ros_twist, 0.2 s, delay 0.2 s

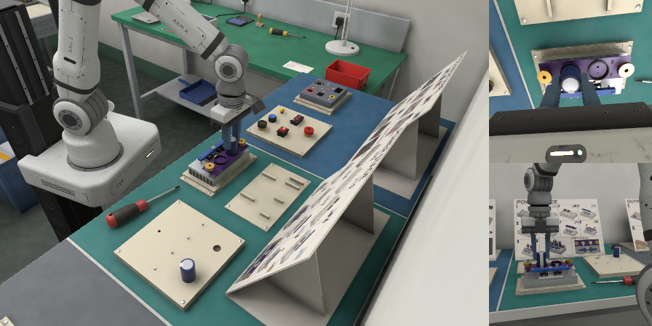R 476 90 95, 0 1 -100, -25 -97 -1, 29. Camera 790 -610 671, -28 71 -65, 92 39 3

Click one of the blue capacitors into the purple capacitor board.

twist: {linear: {x: 0.000, y: 0.000, z: 0.000}, angular: {x: 0.00, y: 0.00, z: 0.00}}
gripper: {position: 0.044}
